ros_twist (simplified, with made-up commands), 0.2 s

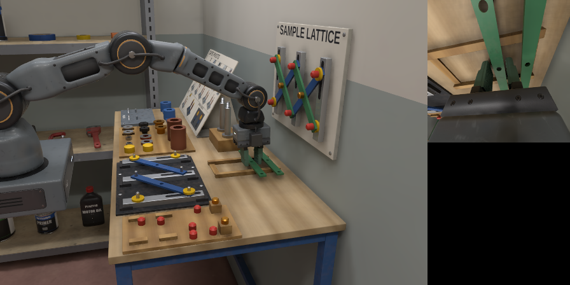R 680 -1 24, 4 0 -100, 100 -4 4, 28. Base. Camera 298 -921 440, 26 90 -34, 96 -28 0

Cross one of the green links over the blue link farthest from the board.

twist: {linear: {x: 0.000, y: 0.000, z: -0.002}, angular: {x: 0.00, y: 0.00, z: 0.00}}
gripper: {position: 0.000}
cmd_vel: {linear: {x: 0.000, y: 0.000}, angular: {z: 0.00}}
